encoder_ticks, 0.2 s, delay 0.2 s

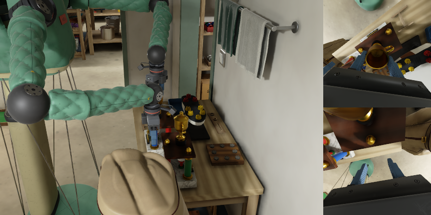R joints 35 73 -61 121 65 -77 41, 562 -432 213, 0 0 -100, 9 -100 0, 59. L joints 85 11 -106 106 80 -75 -124, 587 -179 289, 0 1 -100, 66 75 0, 59. Torso joints 946. Base. Camera 549 -1619 980, 4 88 -46, 100 -4 0
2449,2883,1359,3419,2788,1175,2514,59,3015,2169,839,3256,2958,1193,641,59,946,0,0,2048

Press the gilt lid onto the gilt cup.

2450,2884,1360,3421,2790,1174,2514,59,3032,2163,823,3257,2970,1208,371,49,944,0,0,2048
